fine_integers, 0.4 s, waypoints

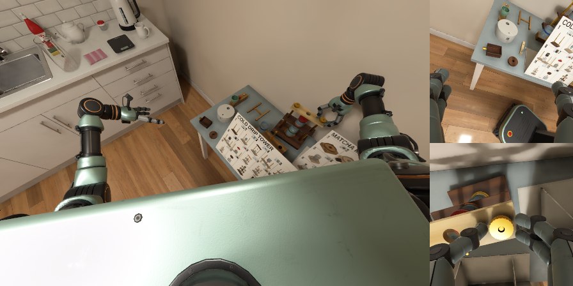R 450 -646 262, 0 0 -100, -90 -44 0, 35, tips 0 -26 146, 12 25 147, -12 26 147. L 574 216 315, 26 -70 -67, -75 -58 31, 126, tips 0 75 145, 12 -74 147, -12 -74 147. Base. Camera 114 -11 890, 42 -7 -90, -16 -99 0
44990,-64596,26152,26640,-16615,17,3469,0,-2628,14571,1152,2530,14701,-1151,2572,14690,57378,21637,31452,22419,-9271,7387,12610,0,7514,14544,1151,-7408,14653,-1151,-7408,14653,0,0,0

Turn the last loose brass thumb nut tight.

44923,-64597,26060,31272,-3048,-3,3477,0,-2720,14622,1152,2532,14680,-1151,2472,14690,57421,21593,31443,22415,-9276,7398,12610,0,7515,14544,1152,-7410,14652,-1151,-7410,14652,-1,-2,0
